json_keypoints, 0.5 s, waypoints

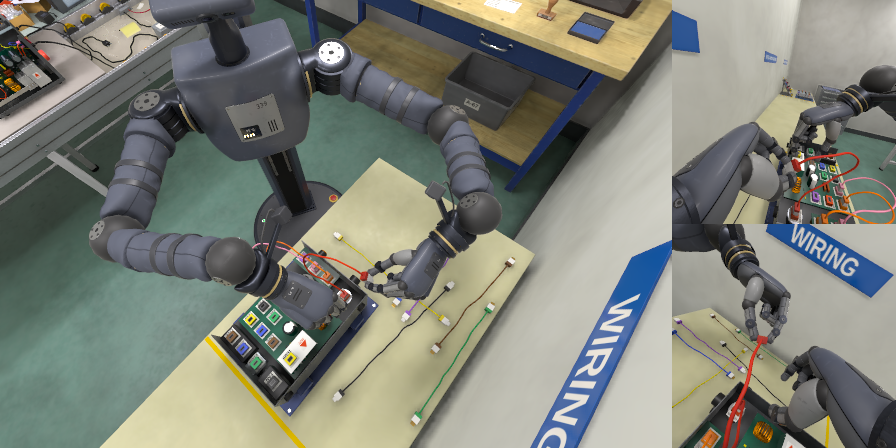R 619 42 252, -3 21 -98, 76 64 12, 23, tips 15 20 125, 15 73 126, 6 44 74, -10 40 66, -22 39 60. L 617 132 285, -28 -73 -62, -85 49 -19, 5, tips 16 -32 124, 16 -58 125, 6 -45 63, -10 -43 56, -22 -42 51. Base. Camera 762 62 862, -44 6 -90, 30 95 -8
{"right": {"points": [623.0, 16.2, 369.6, 602.9, 28.0, 250.0, 635.5, 55.7, 255.0], "thumb": [14.8, 20.3, 124.7], "index": [15.4, 73.2, 125.8], "middle": [6.5, 43.6, 74.3], "ring": [-10.0, 40.4, 65.9], "little": [-21.5, 38.7, 59.6]}, "left": {"points": [651.1, 219.1, 359.5, 606.9, 137.7, 282.2, 627.8, 125.5, 287.0], "thumb": [15.7, -31.8, 124.2], "index": [16.3, -57.8, 125.4], "middle": [6.3, -45.2, 62.8], "ring": [-10.0, -42.9, 55.9], "little": [-21.9, -41.9, 50.5]}, "base": [0.0, 0.0, 0.000]}

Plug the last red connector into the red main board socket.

{"right": {"points": [615.1, -7.2, 388.8, 624.9, 8.6, 268.3, 652.4, 38.7, 282.2], "thumb": [14.9, 19.8, 123.9], "index": [15.4, 73.0, 125.8], "middle": [6.4, 44.0, 74.0], "ring": [-10.0, 40.4, 66.0], "little": [-20.9, 38.8, 58.8]}, "left": {"points": [679.3, 171.4, 305.1, 608.5, 87.7, 255.3, 624.7, 75.9, 256.1], "thumb": [16.6, -42.9, 121.2], "index": [17.9, -46.8, 121.6], "middle": [6.3, -44.8, 62.7], "ring": [-10.3, -42.3, 56.2], "little": [-21.4, -41.5, 50.8]}}
